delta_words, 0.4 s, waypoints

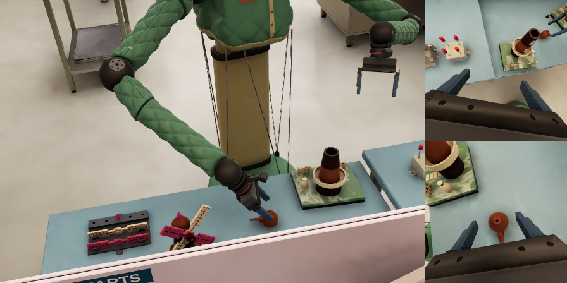R 85 1189 1149, 59 81 2, 3 0 -100, 83. L 505 979 1482, -14 82 -55, -97 0 25, 110. Base. Camera 1269, -5 61 79, 100 8 0

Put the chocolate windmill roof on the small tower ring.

R right 18 down 56 near 1 tipaway 0 L right 0 B500500500
